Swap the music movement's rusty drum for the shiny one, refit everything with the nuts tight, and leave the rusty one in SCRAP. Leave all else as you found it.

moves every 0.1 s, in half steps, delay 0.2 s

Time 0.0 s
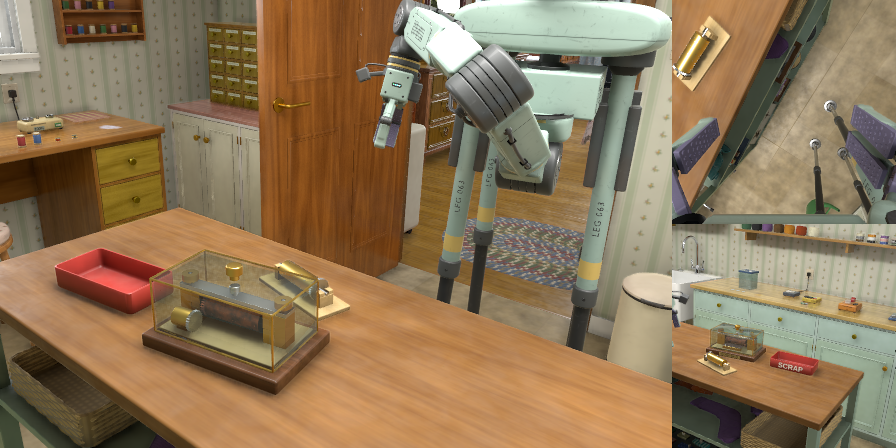C522 R522570536477596484515519597120e552530459

hold
B500497500
B500490500
B500481500
B500473500
B500468500
B500465500
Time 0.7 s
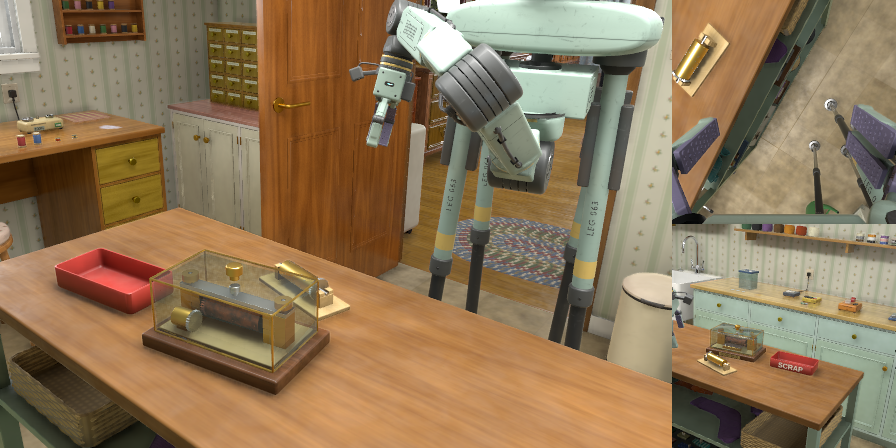C522 R516570540477596484515519597120e546530462

B500466500
B500470500
B500477500
B500486500
hold
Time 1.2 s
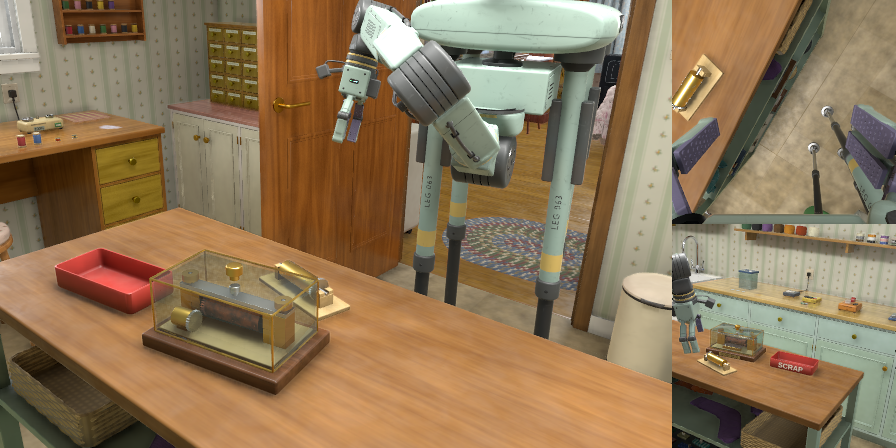C522 R500570547478596484515519597120e531530470

hold
R500500496 B500500500
R495500477502494504500
R485502454505486507500
R480502425507480511500
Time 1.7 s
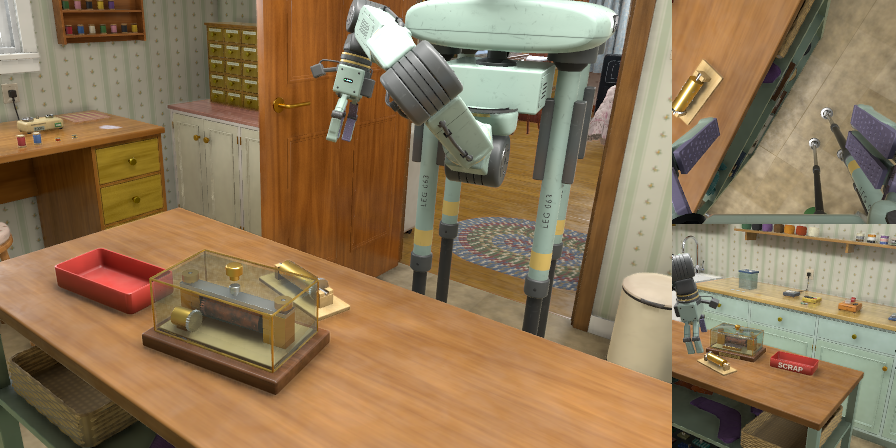C522 R499570546477596484513519597120e531531469

R477504407506476515500e575546442
R472504396504472519500e609524448
R470502392502470518500e610522456
R470502390502470520500e608520468
R470504392502472520500e603516480
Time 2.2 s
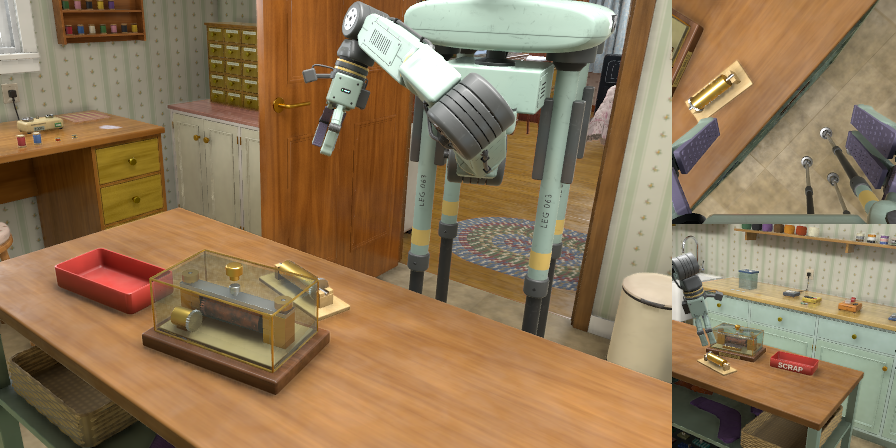C522 R492571522468593483488514598120e552541456

R470504392500472520500e588520486
R472502392498472520500e566532487
R470502392498472518500e554534488
R470502394496472518500e545530491
R472502392494472519500e539530494
